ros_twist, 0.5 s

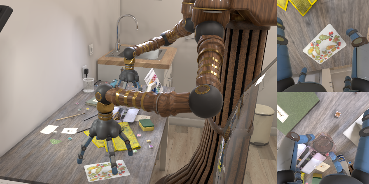R 461 -310 77, 0 0 -100, -96 27 0, 77, tips 0 -51 179, 146 0 157, 0 46 177, -146 0 157. L 506 447 66, 0 0 -100, -93 -37 0, 195, tips 0 109 179, 146 0 158, 0 -110 179, -146 0 158. Base. Camera 342 1567 749, 3 -95 -33, -100 -4 3

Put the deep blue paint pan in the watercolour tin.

right_twist: {linear: {x: 0.000, y: 0.000, z: 0.000}, angular: {x: 0.00, y: 0.00, z: 0.00}}
right_gripper: {position: 0.059}
right_thumb: {thumb_x: 0.000, thumb_y: 0.023, thumb_z: -0.006}
right_index: {index_x: -0.023, index_y: 0.000, index_z: 0.018}
right_middle: {middle_x: 0.000, middle_y: -0.020, middle_z: -0.001}
right_ring: {ring_x: 0.023, ring_y: 0.000, ring_z: 0.018}
left_twist: {linear: {x: 0.000, y: 0.000, z: 0.000}, angular: {x: 0.00, y: 0.00, z: 0.00}}
left_gripper: {position: 0.195}
left_thumb: {thumb_x: 0.000, thumb_y: 0.000, thumb_z: 0.000}
left_index: {index_x: 0.000, index_y: 0.000, index_z: 0.000}
left_middle: {middle_x: 0.000, middle_y: 0.000, middle_z: 0.000}
left_ring: {ring_x: 0.000, ring_y: 0.000, ring_z: 0.000}
cmd_vel: {linear: {x: 0.000, y: 0.000}, angular: {z: 0.000}}
